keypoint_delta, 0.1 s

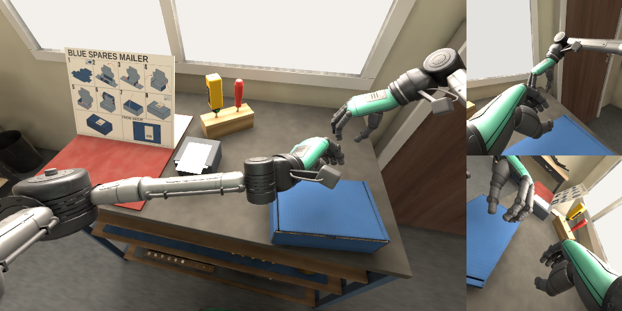R 309 392 416, -1 100 0, -96 -1 28, 31, tips 15 24 124, 21 70 126, 4 70 125, -12 70 122, -27 73 109. L 223 370 287, 72 69 2, -33 37 -87, 25, tips 15 -27 125, 21 -67 125, 4 -67 125, -12 -68 122, -27 -70 109. Base. Head 8 41. Camera 1302, -1 74 67, 100 2 0

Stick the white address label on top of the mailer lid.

R499499497505499500496499502t500500501i500500500m500500500r500500500l500500500 L499499497499501497502498505t500501500i500500500m500500500r500499500l500500500 B472512487 E500499
